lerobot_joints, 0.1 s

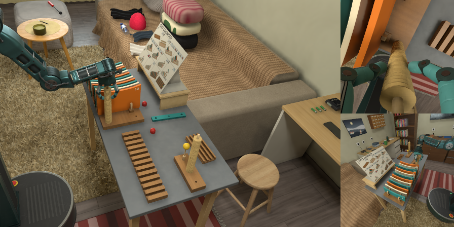R joints 3 25 81 42 -100 103, 526 53 987, 0 1 -100, -11 -99 -1, 41, tips 0 -28 152, 25 15 152, -25 14 152. Torso joints 832. Base. Camera 237 -1200 2014, 36 66 -66, 91 -39 11
{"j1.pos": 3.2, "j2.pos": 25.3, "j3.pos": 80.6, "j4.pos": 41.5, "j5.pos": -100.2, "j6.pos": 102.7, "grip.pos": 28, "thumb_x.pos": 0.0, "thumb_y.pos": -27.8, "thumb_z.pos": 152.0, "index_x.pos": 25.4, "index_y.pos": 14.6, "index_z.pos": 152.4, "middle_x.pos": -25.0, "middle_y.pos": 14.5, "middle_z.pos": 152.4, "t1.pos": 832.3, "forward.pos": 0.0, "left.pos": 0.0, "turn_left.pos": 0.0}

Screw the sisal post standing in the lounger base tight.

{"j1.pos": 2.9, "j2.pos": 29.9, "j3.pos": 72.9, "j4.pos": 41.9, "j5.pos": -110.4, "j6.pos": 85.5, "grip.pos": 23, "thumb_x.pos": 0.0, "thumb_y.pos": -24.3, "thumb_z.pos": 152.0, "index_x.pos": 21.5, "index_y.pos": 12.7, "index_z.pos": 152.4, "middle_x.pos": -21.1, "middle_y.pos": 12.5, "middle_z.pos": 152.4, "t1.pos": 832.3, "forward.pos": 0.2, "left.pos": 0.0, "turn_left.pos": 0.0}
